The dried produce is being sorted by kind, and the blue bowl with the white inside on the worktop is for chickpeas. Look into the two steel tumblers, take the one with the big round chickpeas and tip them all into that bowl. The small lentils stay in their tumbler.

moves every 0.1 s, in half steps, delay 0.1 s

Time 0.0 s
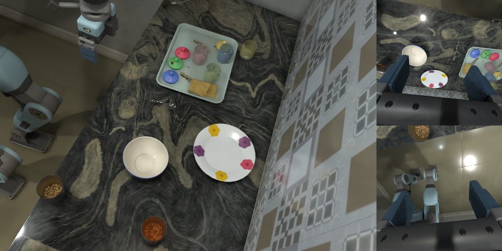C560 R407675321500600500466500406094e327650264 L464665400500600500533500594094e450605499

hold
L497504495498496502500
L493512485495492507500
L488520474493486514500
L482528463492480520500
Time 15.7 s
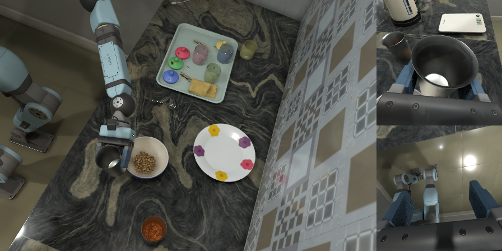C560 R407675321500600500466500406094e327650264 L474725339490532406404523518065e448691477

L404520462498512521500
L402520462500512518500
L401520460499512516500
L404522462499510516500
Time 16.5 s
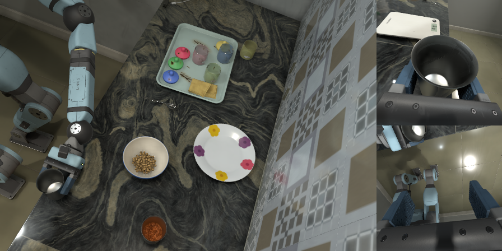C560 R407675321500600500466500406094e327650264 L433739324468526409406501533065e435704463

L498544500
L498524500
hold
L502502500
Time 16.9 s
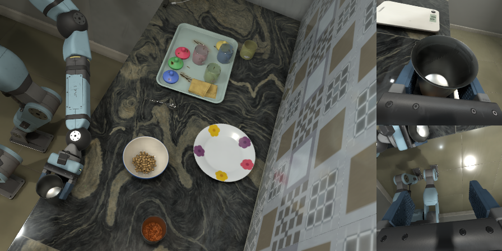C560 R407675321500600500466500406094e327650264 L433747323468526409406500533065e430710461

hold
hold
L500502500500500500529
hold
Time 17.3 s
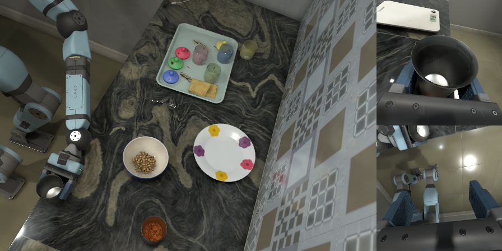C560 R407675321500600500466500406094e327650264 L433747323468526409406500533065e429710461

hold
hold
hold
L500498500
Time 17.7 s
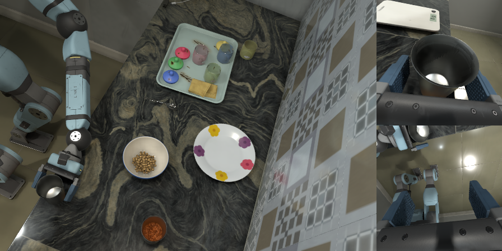C560 R407675321500600500466500406094e327650264 L433747323468526409406500533094e429710461

L501498504
L505492515
L511480530
L516464546
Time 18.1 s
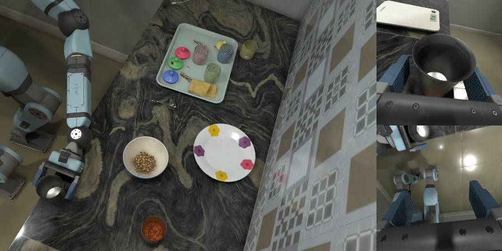C560 R407675321500600500466500406094e327650264 L434746326468526409406500533094e431710462

L518452555
L518440553500502500500
L516432548
L515428542e545442548
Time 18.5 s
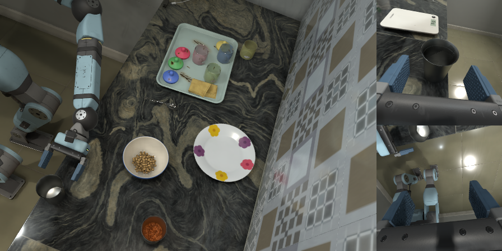C560 R407675321500600500466500406094e327650264 L438734337468526409406500533094e440704475

L512428536
L507440525
L505456515
L504478507
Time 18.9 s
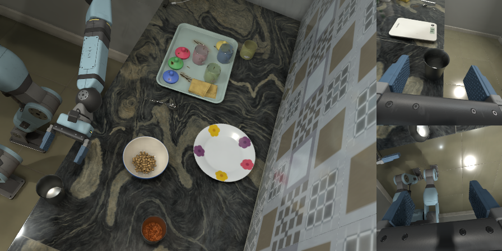C560 R407675321500600500466500406094e327650264 L440720344468526409406500533094e449692484

L500494502
hold
hold
hold
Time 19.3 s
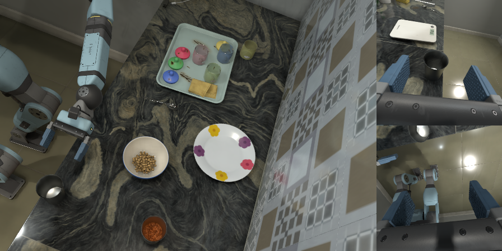C560 R407675321500600500466500406094e327650264 L440719345468526409406500533094e450690485

hold
hold
hold
hold
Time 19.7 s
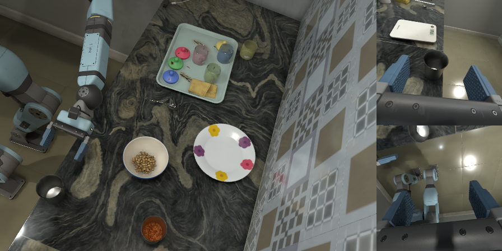C560 R407675321500600500466500406094e327650264 L440719345468526409406500534094e450690485

hold
hold
hold
hold
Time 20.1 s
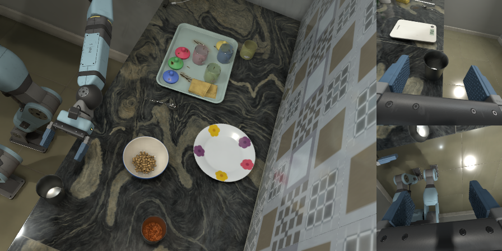C560 R407675321500600500466500406094e327650264 L440719345468526409406500534094e450690485

hold
hold
hold
hold
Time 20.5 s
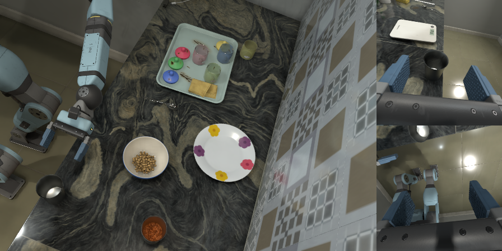C560 R407675321500600500466500406094e327650264 L440719345468526409406500534094e450690485

done
